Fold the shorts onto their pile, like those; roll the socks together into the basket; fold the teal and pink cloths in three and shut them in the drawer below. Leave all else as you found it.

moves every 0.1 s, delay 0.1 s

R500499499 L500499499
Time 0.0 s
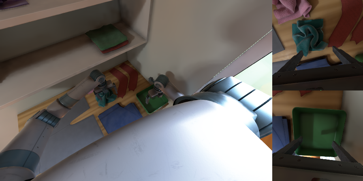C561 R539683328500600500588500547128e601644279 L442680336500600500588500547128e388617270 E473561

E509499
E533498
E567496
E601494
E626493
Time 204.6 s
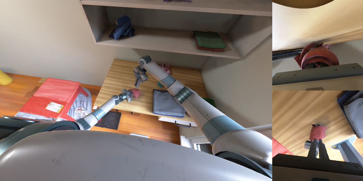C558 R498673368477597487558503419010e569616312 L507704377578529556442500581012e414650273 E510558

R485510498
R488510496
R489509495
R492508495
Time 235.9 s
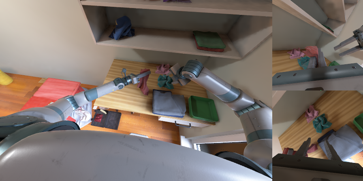C558 R565637362500587550558541429060e634602285 L528638381588503547542450425005e397629304 E510558

L499499499537501520500
L499499499535501518500
L500498499524501513500
L500499499
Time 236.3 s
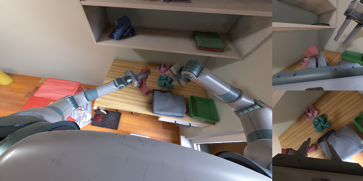C558 R565637362500587550558541429060e634602285 L528638381588503547548498412005e397629304 E510558

L500498499503500502500
hold
hold
hold
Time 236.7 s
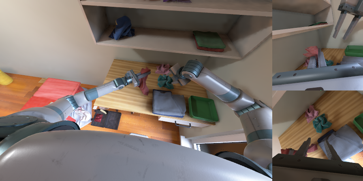C558 R565637362500587550558541429060e634602285 L528638381588504547547509412005e397629304 E510558

hold
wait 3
R493496502497501500512
R485493506494502501500 L500499499501500500500
R476488511491502501500
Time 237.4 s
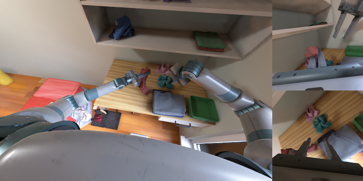C558 R565637362500587549557540429068e634602286 L528638381588504548547509412005e397629304 E510558

R471486514491502501500
R467483516491502501500
R464482517491502501500e465480544
R462481518490502501500e469467545
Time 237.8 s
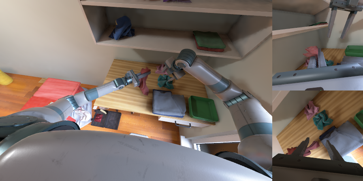C558 R556633367500592540555533423072e623601298 L528638381588503548547510412005e397629304 E510558

R461480519490502501500e471456545
R461480520491502502500e470452542
R462480519491502502500e466459537
R464481518491502502500e464465532 L500499498
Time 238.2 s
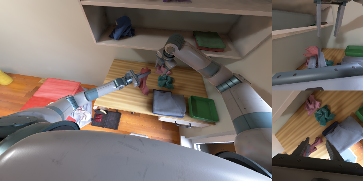C558 R542626373500596528553524419072e612587313 L528638381588503548547510412005e397629304 E510558

R465482516491502502500e465466528
R469484514491503502500e466472523
R473486511491503502500e467478519
R479490507491502502500e472484514
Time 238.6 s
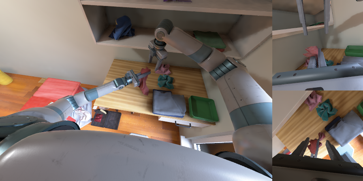C558 R530620380499598517550516415072e600575324 L528638381588503548547510412005e397629303 E510558

R484494504492502502500e476485512
R490500501495501501500e486489507
R493506500e492493504
R496514499
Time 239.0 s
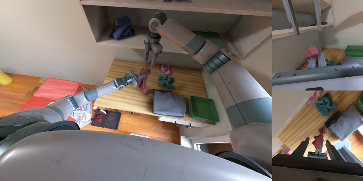C558 R524618382497600507547507412072e592569328 L528638381588503548547510412005e397629303 E510558

R497520499500500500500
R497525499
R497526499
R498525499
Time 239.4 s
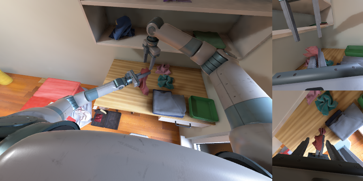C558 R522625382497600506547507412072e591571328 L528638381588503548547510412005e397629303 E510558

R498520499
R499513499
hold
hold
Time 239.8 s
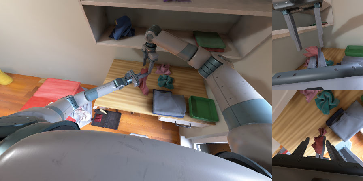C558 R521633383497600506547507412072e590576327 L528638381588503548547510412005e397629303 E510558

hold
hold
hold
R502498498
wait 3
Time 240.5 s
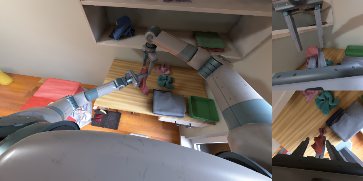C558 R521633383497600506547507412072e590576327 L528638381588503548547510412005e397629303 E510558

R501499498500500500486
R502499497500500500478
R502499496
R502500495500500501490
